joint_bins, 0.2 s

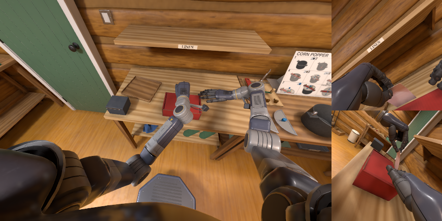R joints 25 59 -18 30 71 -93 -95, 611 -225 78, 5 31 -95, 17 93 32, 28, tips 56 104 75, 26 140 101, 4 153 102, -18 145 97, -40 123 85. L joints -39 25 2 85 -58 -49 55, 613 -33 177, 70 1 -72, -72 -6 -70, 0, tips 15 -40 124, 24 -52 125, 7 -53 124, -10 -42 57, -22 -41 52. Torso joints 583. Base. Head 8 53. Camera 108 9 636, 59 8 -80, 14 -99 0

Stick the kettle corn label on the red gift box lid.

128 128 128 128 128 128 128 75 128 128 128 128 128 128 128 128 128 128 128 128 128 128 128 125 121 127 130 120 126 139 0 128 128 128 128 128 128 128 128 128 128 128 128 128 128 128 128 128 128 128 128 128
